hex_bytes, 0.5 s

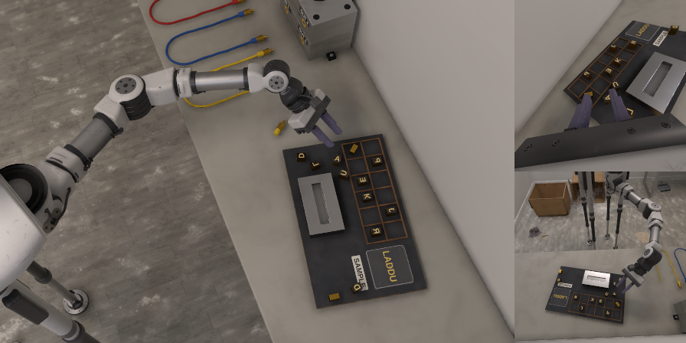R 179 1479 771, 65 64 -41, -53 -1 -85, 33. Camera 2444, -1 91 41, 100 1 0

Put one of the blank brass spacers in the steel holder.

83E6F8A708289367DEB44
